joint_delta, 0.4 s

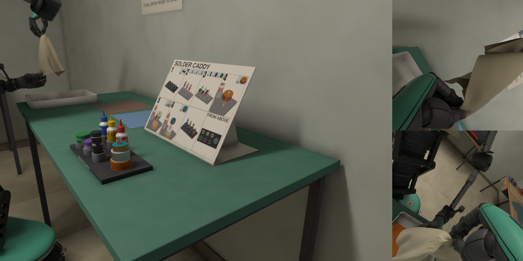R joints 68 16 -49 65 90 -107 -92, 493 -52 364, 12 3 -99, -72 69 -6, 0, tips 12 45 121, 23 53 126, 5 58 127, -13 47 121, -27 49 109. L joints 31 16 -72 47 14 54 124, 447 -57 166, -17 -95 25, -98 18 0, 0, tips 15 -41 125, 22 -51 126, 4 -45 124, -12 -47 122, -27 -49 110. Torso joints 458. Base. Camera -794 -1180 334, 93 22 -30, 24 -97 0

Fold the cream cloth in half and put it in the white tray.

R493513507512501504511500t507524487i496480491m500484492r500500500l500500500 L495524505545500466486500t505462480i496523489m502508496r500499500l500500500 B500500500
